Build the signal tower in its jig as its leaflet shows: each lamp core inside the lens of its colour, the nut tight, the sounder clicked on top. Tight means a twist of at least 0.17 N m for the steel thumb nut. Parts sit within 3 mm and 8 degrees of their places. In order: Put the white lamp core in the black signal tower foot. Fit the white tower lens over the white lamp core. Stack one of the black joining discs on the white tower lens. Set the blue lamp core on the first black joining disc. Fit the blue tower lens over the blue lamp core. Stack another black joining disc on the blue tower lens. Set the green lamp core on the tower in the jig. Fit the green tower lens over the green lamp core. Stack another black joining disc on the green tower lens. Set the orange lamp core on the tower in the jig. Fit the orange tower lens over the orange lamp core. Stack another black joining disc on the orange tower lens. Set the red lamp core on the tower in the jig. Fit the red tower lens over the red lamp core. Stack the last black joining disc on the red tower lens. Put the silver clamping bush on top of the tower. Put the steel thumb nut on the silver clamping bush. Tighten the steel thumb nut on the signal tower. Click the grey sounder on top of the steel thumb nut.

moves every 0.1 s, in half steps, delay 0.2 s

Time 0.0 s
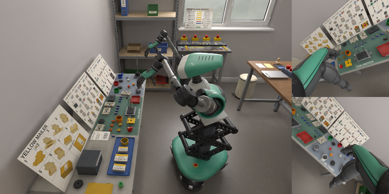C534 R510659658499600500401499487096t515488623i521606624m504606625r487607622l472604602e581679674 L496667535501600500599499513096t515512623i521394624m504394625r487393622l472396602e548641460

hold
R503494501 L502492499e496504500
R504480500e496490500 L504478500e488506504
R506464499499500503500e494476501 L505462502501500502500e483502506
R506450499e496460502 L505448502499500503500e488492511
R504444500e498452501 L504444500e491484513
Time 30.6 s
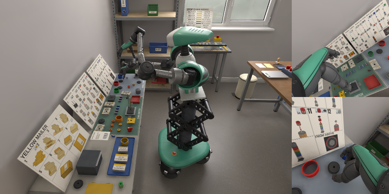C534 R430724685467592478443499582042t515507625i515586625m507544574r490540566l479539560e545692685 L458635589501600500600499493096t515512623i521394624m504394625r487393622l472396602e495629514

R486554489
R493546495
R499528498
hold
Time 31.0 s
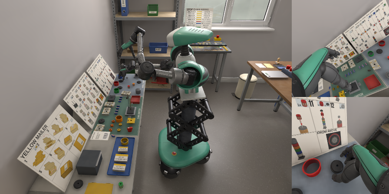C534 R428731684467592478443499582042t515507625i515586625m507544574r490540566l479539560e543694682 L458635589501600500600499493096t515512623i521394624m504394625r487393622l472396602e495629514

R501502502500500500500
hold
R500502500
Rt499505500i500494500
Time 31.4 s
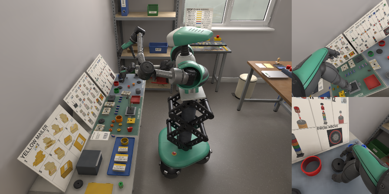C534 R428734683467592478443499582042t516507625i515586625m507544574r490540566l479539560e543695681 L458635589501600500600499493096t515512623i521394624m504394625r487393622l472396602e495629514

Rt499510500i500489500
Rt500511500i500489500
Rt500511500i500495500
Rt499501500i500498500
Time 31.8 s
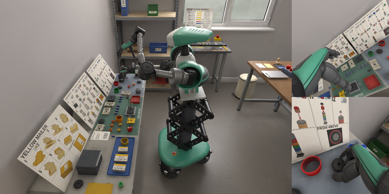C534 R428734683467592477443500582038t516509625i515580625m507544574r490540566l479539560e543695681 L458635589501600500600499493096t515512623i521394624m504394625r487393622l472396602e495629514

Rt499501500i500497500m500500498r500500498l500500498
Rt499502499i500494499m500500497r500500497
Rt499503499m500500497l500500497
Rt499504499m500500497r500501498
Rr500501498l501501498
Rm500500498
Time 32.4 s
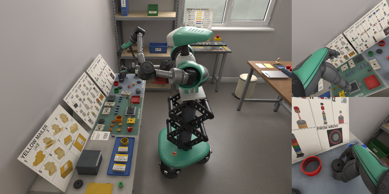C534 R428734683467592477443499582031t516513624i515574625m507544571r490540563l478539557e543695681 L458635589501600500600499493096t515512623i521394624m504394625r487393622l472396602e495629514

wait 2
R501498502
R501486502
R503468501e499488512
R506436504e502478521
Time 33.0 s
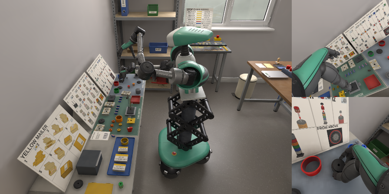C534 R428734683467592478443499582030t516514624i515574625m507544569r490541562l479540555e543695681 L458635589501600500600499493096t515512623i521394624m504394625r487393622l472396602e495629514

R516408510
R536388522
R552380532
R563378540
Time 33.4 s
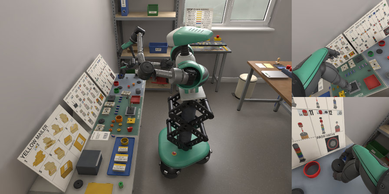C534 R430720685466592478443499582030t515514624i515574625m507544569r490541561l479540555e544691684 L458635589501600500600499493096t515512623i521394624m504394625r487393622l472396602e495629514

R565376541
R567378540e540446547
R567378540e538444544
R568380542e537446537
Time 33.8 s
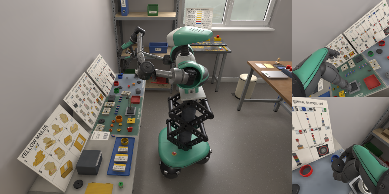C534 R442696692466592478443498582030t515514624i515574625m507544569r490541561l479540555e551684694 L458635589501600500600499493096t515512623i521394624m504394625r487393622l472396602e495629514

R572388544
R576408549
R581434549
R580466547
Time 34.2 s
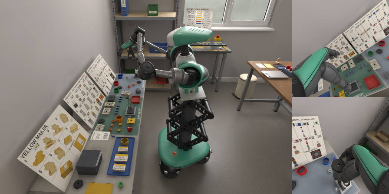C534 R454676699466592478443498582030t515514624i515574625m507544569r490541561l479540555e559673701 L458635589501600500600499493096t515512623i521394624m504394625r487393622l472396602e495629514

R571488543
R544500529
R518500513
hold
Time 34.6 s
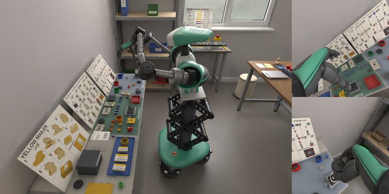C534 R470667708466592478443498582030t515514624i515574625m507544569r490541561l479540555e568676701 L458635589501600500600499493096t515512623i521394624m504394625r487393622l472396602e495629514

hold
hold
R498508501
R496520502499500498500
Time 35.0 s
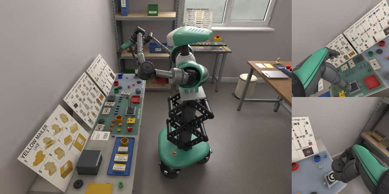C534 R472667710467592478443499582030t515514624i515574625m507544569r490541561l479540555e569677701 L458635589501600500600499493096t515512623i521394624m504394625r487393622l472396602e495629514

R496532502
R498540501
R500564500
R500590500
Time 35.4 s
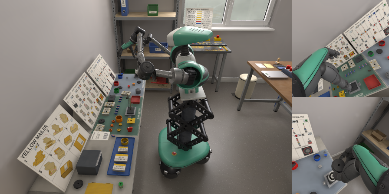C534 R471672710468592478443500582030t515514624i515574625m507544569r490541561l479540555e569678700 L458635589501600500600499493096t515512623i521394624m504394625r487393622l472396602e495629514

R502610499
R502614499
R500614500
R500610500
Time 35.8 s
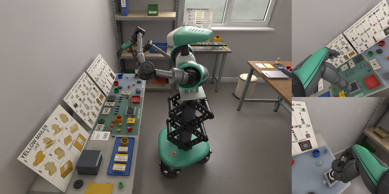C534 R471690710468592478443500582030t515514624i515574625m507544569r490541561l479540555e574688695 L458635589501600500600499493096t515512623i521394624m504394625r487393622l472396602e495629514

R502592499
R502568499t500503500i500497500
R500538500t500501500i500499500
R500518500t500499500i500501500
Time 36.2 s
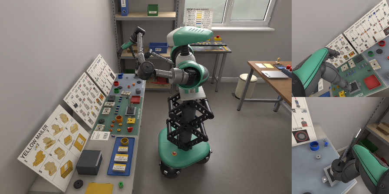C534 R471710710468592478443500582030t515514624i515574625m507544569r490541561l479540555e580696688 L458635589501600500600499493096t515512623i521394624m504394625r487393622l472396602e495629514

R500504500t500499500i500501500
Rt500498500i500502500
Rt500497500i500503500
Rt500494500i500507500m500500501r500500501l500500501
Ri500509500m500500503r500500502l500500502
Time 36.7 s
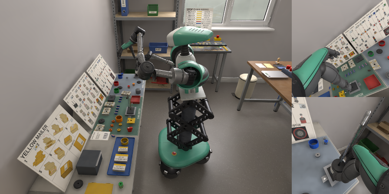C534 R471714711468592478443499582033t515512624i514576625m507544569r490541561l479540555e581697686 L458635589501600500600499493096t515512623i521394624m504394625r487393622l472396602e495629514

Rt500498500m500500504
Rm500500504r500500502l500500502
R513496507r500500502
R535488520
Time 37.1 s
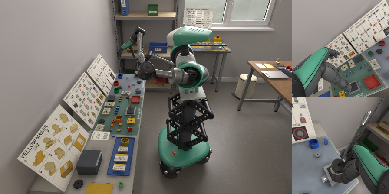C534 R471714711468592478443499582042t515507624i514585625m507543572r490541563l479540557e581697686 L458635589501600500600499493096t515512623i521394624m504394625r487393622l472396602e495629514

R551480535498502501500r500499501l500499501
R555472542498504501500r500499501
R531462543500508500500t500502500i501499500
R488448538500516500500l500500501
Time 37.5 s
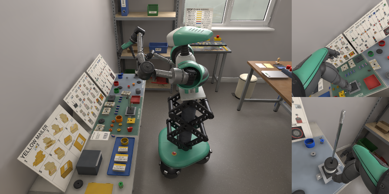C534 R478711715467592478444500583042t515508624i514585625m507544574r490541565l479540559e585697685 L458635589501600500600499493096t515512623i521394624m504394625r487393622l472396602e495629514

R444434535500522500500i501498500e438460549
R418426533500528500500t500504500i500495500m500500499r500500499l500500499
R407420533502532499500t500501500i500499500m500500501r499500500l501500500
R403416533502534499500t500504500i500496500m500500499r500500499l501500499
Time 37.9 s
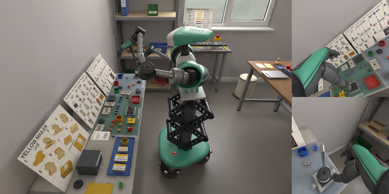C534 R474700723464592481453500588040t515509624i515584625m507544574r490540566l478539560e581693690 L458635589501600500600499493096t515512623i521394624m504394625r487393622l472396602e495629514

R405430530502536499500t500501500m500500501r500500501l500500501e393420532
R406454523501538502500t500501500
R411490509501540502500
R415532491501542502500
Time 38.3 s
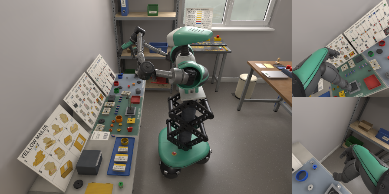C534 R455686730462592490476500597034t515512624i515580625m507543574r490540566l479539559e560678699 L458635589501600500600499493096t515512623i521394624m504394625r487393622l472396602e495629514

R427574474503542501500t500504500i500496500m500500499r500500499l501500499
R442604460503538501500t500501500i500499500m499500500r499500500l501500500
R453616456503534501500t500505500i500495500r499500500
R460622455501532502500t500504500r500500501
